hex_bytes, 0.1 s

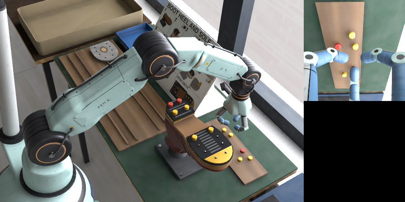R 297 1074 926, -1 100 0, 100 1 -4, 25, tips 0 -21 133, 18 11 132, -18 10 133. Base. Camera 1947, 0 72 70, 100 -1 0

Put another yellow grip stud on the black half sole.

80580084E80580580BD26800800800800800800800800800800800800
